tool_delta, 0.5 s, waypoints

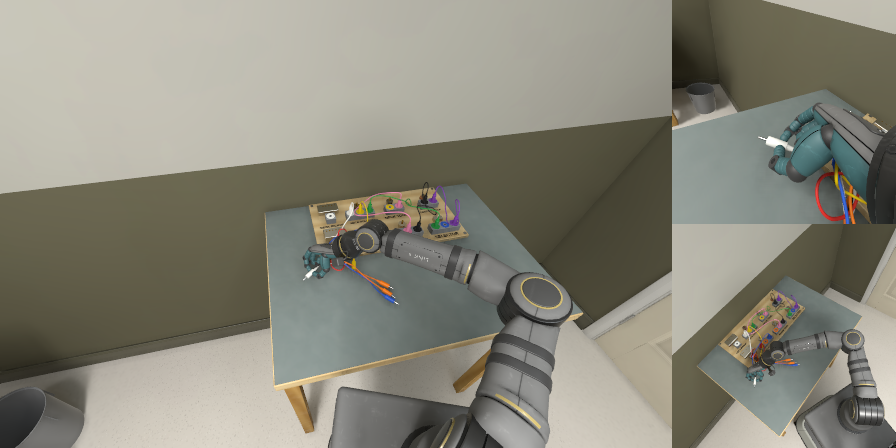R -66 617 422, -36 87 -34, -68 0 73, 2, tips 15 28 90, 15 47 92, 5 38 52. Base. Camera 654, 0 71 70, 100 0 0

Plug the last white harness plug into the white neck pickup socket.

R535545490500481501498t500506497i501493497m500500501 B500500500
